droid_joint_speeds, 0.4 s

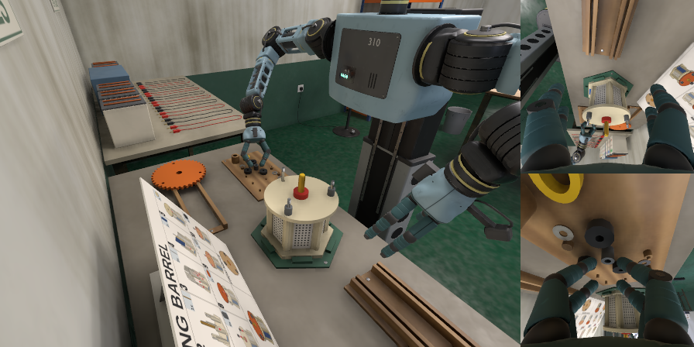R joints 42 86 -88 123 -90 28 39, 322 -225 44, 16 54 -83, -96 28 -1, 26, tips 19 -21 131, 19 21 131, -19 21 131, -19 -21 131. L joints 84 119 -94 137 -73 68 28, 283 335 207, 12 -40 -91, 96 28 0, 112, tips 19 66 131, 19 -66 131, -19 -66 131, -19 66 131. Torso joints 736. Base. Camera 648 552 538, -34 -77 -54, -91 41 -1

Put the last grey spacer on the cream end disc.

[-0.02, -0.02, -0.01, -0.02, 0.00, -0.02, -0.01, 0.77, 0.000, 0.000, 0.000, 0.000, 0.000, 0.000, 0.000, 0.000, 0.000, 0.000, 0.000, 0.000, 0.00, 0.00, 0.00, 0.00, 0.00, 0.00, 0.00, 0.00, 0.000, 0.000, 0.000, 0.000, 0.000, 0.000, 0.000, 0.000, 0.000, 0.000, 0.000, 0.000, 0.000, 0.000, 0.000, 0.000]
